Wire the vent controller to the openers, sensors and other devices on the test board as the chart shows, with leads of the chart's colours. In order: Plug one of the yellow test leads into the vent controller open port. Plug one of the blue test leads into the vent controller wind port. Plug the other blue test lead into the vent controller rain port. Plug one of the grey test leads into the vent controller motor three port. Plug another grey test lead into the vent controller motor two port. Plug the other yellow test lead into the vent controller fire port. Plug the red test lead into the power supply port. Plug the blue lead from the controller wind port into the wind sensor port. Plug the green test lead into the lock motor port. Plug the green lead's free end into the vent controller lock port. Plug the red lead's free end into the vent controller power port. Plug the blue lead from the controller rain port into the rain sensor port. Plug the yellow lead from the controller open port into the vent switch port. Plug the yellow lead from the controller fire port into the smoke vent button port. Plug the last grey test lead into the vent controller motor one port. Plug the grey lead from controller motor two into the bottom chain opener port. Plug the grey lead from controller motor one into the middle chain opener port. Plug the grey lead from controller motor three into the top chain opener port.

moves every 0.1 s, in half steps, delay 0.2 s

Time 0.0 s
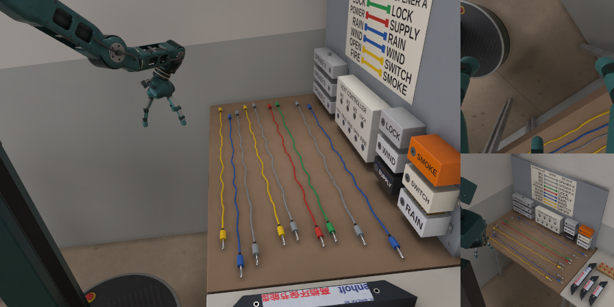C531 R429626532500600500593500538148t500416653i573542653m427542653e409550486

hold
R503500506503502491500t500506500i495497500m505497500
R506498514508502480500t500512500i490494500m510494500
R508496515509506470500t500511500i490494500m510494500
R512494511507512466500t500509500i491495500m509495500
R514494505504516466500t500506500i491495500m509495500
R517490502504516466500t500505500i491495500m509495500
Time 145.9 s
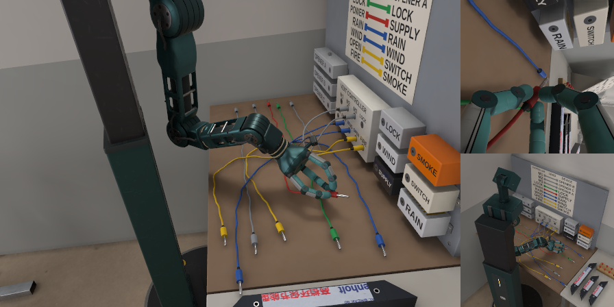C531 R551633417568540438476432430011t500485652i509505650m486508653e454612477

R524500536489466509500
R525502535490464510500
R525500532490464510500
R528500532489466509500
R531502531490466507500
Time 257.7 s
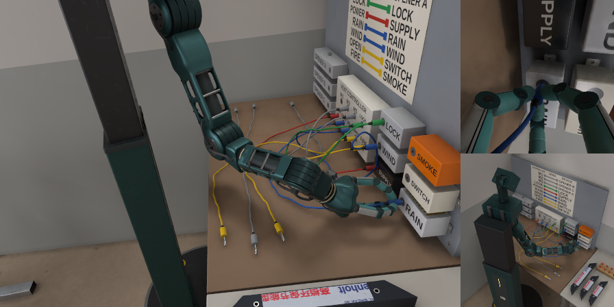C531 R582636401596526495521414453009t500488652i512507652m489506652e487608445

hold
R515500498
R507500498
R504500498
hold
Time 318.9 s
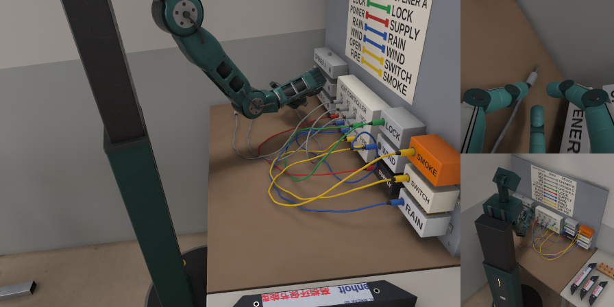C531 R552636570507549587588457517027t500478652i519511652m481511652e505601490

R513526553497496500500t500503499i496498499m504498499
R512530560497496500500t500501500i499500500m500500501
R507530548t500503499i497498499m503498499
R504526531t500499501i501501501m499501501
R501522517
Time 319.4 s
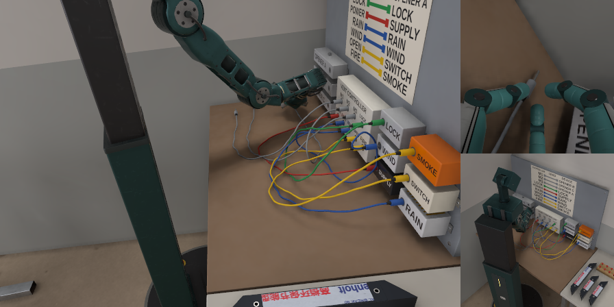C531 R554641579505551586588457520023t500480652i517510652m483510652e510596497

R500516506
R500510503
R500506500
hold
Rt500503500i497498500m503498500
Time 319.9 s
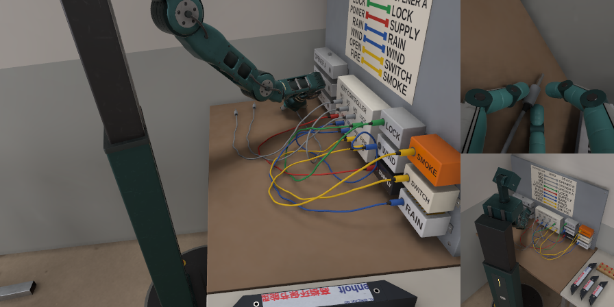C531 R554645583505551586588457520025t500480653i518510653m482510653e514591501

Rt500505500i495497500m505497500
Rt500505500
hold
Rt500503498i496498497m504497497
Rm505497497
Rt500505498i496498498m506497497
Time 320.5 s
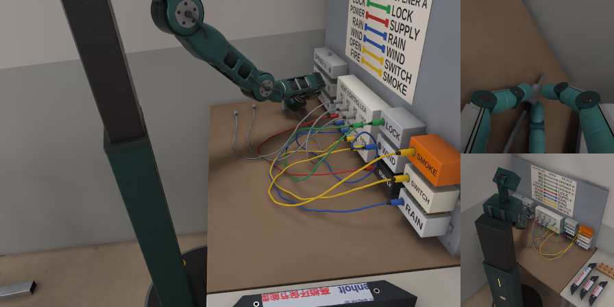C531 R554646582505551586588457520016t500484653i513508653m485508653e514592501

hold
hold
Rm505497498
hold
R500498500
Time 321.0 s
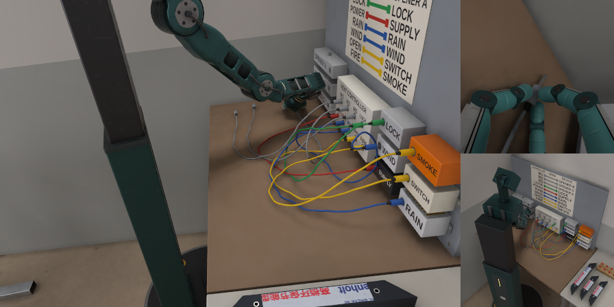C531 R554646582505551586588457520011t500484653i509505650m486508652e514592501

R500490500
R500480497500502500500
R500470492499512499500
R500468486496526496500
R496470480497534494500
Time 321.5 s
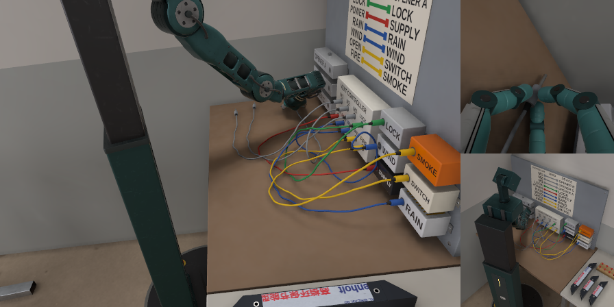C531 R554644582506551586588457520011t500484653i509505650m486508652e513592500

R495472476497536494500
R496478472497538494500
R499482472496538496500
R499486472496538496500
R500488470496538493500m505497498
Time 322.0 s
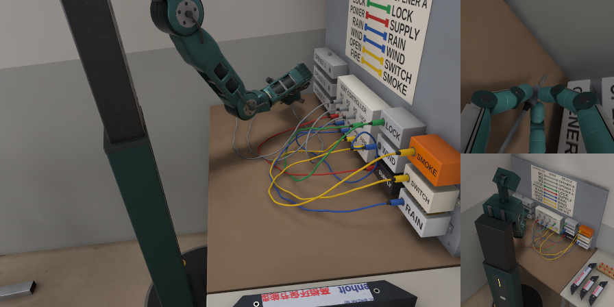C531 R554637577532554578588454496011t500484653i509505650m486508652e498604492

R500492470496538493500
R500494470497538494500
R502494469496538496500
R502496469494538495500
R503498470494538495500
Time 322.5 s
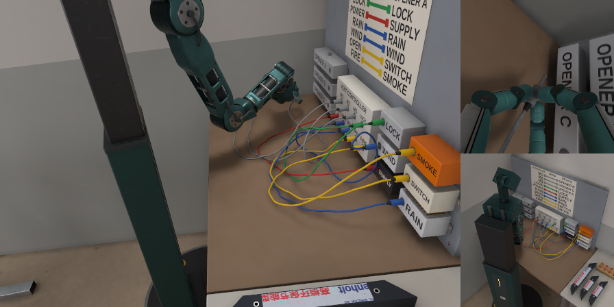C531 R555634568558554560580449469011t500484653i509505650m486508653e487609486

R505500469494538495500
R507498469496538493500
R508500471496538493500
R508502471496538496500
R510502471496538496500
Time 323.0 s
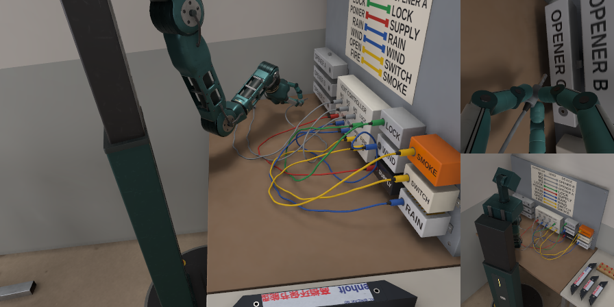C531 R557633559577553534563443446011t500484653i509505650m486508653e480611484

R515502473494538495500
R518502475494538495500
R519502477494538495500
R522504479496536496500
R525502488497524497500
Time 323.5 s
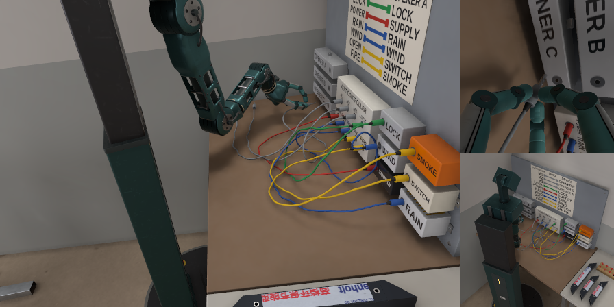C531 R560633551586550503539438431011t500484653i509505650m486508653e479611486

R525502491499512499500
R518500495
R508500497
R503500500500500500500
R500500500
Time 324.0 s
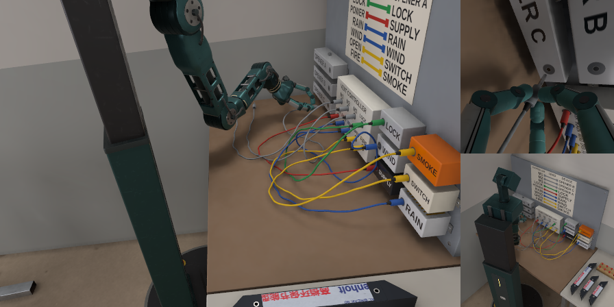C531 R566634547586548486524436427011t500484653i509505650m486508653e482609491

hold
hold
R506500500
R511500500
R517500499
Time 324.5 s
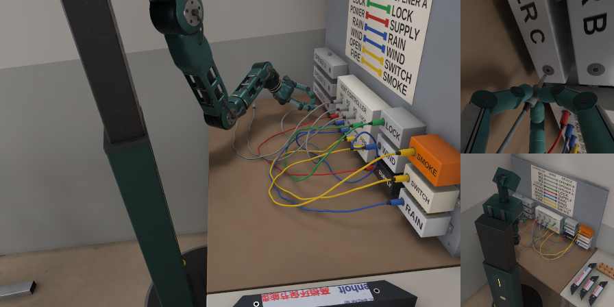C531 R566634547586548485524436427011t500484653i509505650m486508653e482609491

R518500501
R520498502500498500500
R518498501
R511500500
hold
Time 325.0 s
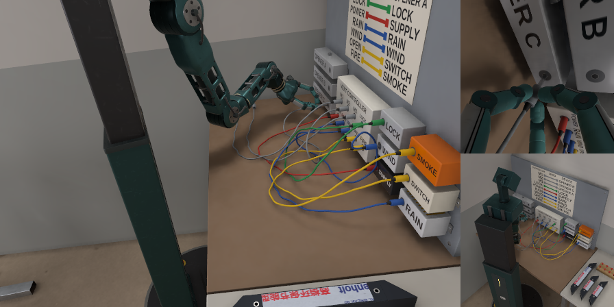C531 R570634548586548486524436427011t500484653i509505650m486508653e485608492

hold
R500500500t500506497i498499499m506496497
R501502499t500508496i496497498m509495496
R506502500m510494495
R508502500i496498498
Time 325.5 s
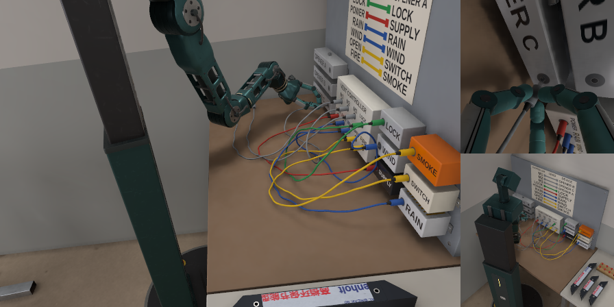C531 R572634548586548486524436427011t500485653i509505650m486508653e485608493

R513500501t500509496i497498498m511494494
R514500500t500510495i496498497m513493493
Rt500512494i495497496m515492492
R508500500t500513494i493496496m516491491
Rt500515492i492495495m518490489
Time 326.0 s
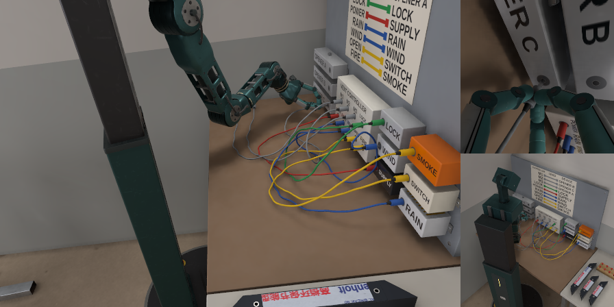C531 R573634548586548486524436427007t500485652i504502648m487508652e486607493

Rt500516492i490495494m520488488
Rt500512494i493496495m515491491
Rt500504498i498499498m505497497
Rt500499500i501500500m499500500
Rt500499500i502501500m499501500
Rt500498500m499501500
